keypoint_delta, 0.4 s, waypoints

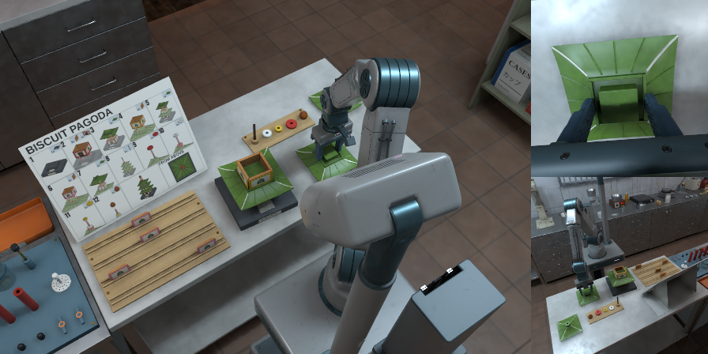R 178 1161 910, 0 100 1, -87 0 -50, 59. Base. Camera 1195, -1 82 58, 100 1 0

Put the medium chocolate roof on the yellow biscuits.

R500486500483501491517501510 B500500500
